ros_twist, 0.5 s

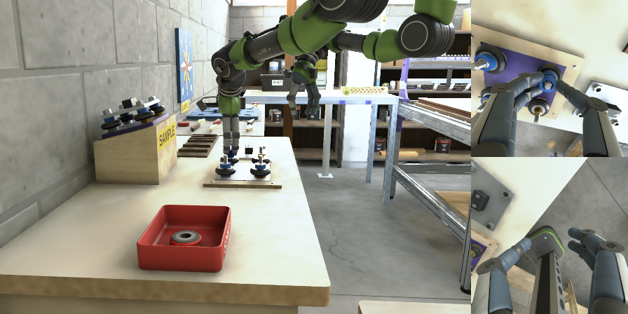R 452 -374 127, 0 0 -100, -45 -89 0, 58, tips 0 -38 145, 12 37 146, -12 37 147. L 581 -95 58, -2 3 -100, 48 -88 -4, 16, tips 0 16 144, 12 -17 146, -12 -17 146. Base. Camera 176 871 291, 36 -90 -24, -93 -37 0

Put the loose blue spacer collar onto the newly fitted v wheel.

right_twist: {linear: {x: 0.000, y: 0.000, z: 0.000}, angular: {x: 0.00, y: 0.00, z: 0.00}}
right_gripper: {position: 0.058}
right_thumb: {thumb_x: 0.000, thumb_y: 0.000, thumb_z: 0.000}
right_index: {index_x: 0.000, index_y: 0.000, index_z: 0.000}
right_middle: {middle_x: 0.000, middle_y: 0.000, middle_z: 0.000}
left_twist: {linear: {x: -0.054, y: -0.017, z: 0.058}, angular: {x: 0.00, y: 0.00, z: -0.01}}
left_gripper: {position: 0.001}
left_thumb: {thumb_x: 0.000, thumb_y: 0.000, thumb_z: 0.000}
left_index: {index_x: 0.000, index_y: 0.000, index_z: 0.000}
left_middle: {middle_x: 0.000, middle_y: 0.000, middle_z: 0.000}
cmd_vel: {linear: {x: 0.000, y: 0.000}, angular: {z: 0.000}}
